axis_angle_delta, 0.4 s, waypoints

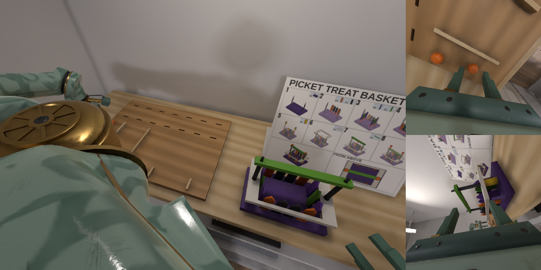R 447 -73 930, 32 95 0, -1 0 -100, 70. L 64 691 884, -1 -1 -100, -65 -76 1, 42. Base. Head 54 47. Camera 114 65 1370, 41 55 -73, 81 -59 0

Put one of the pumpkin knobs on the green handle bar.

right position: 0.0 0.0 0.0
left position: 0.1 0.1 -1.5; rotation: 0.00 0.01 -1.00 7.6
base: 0.0 0.0 0.0
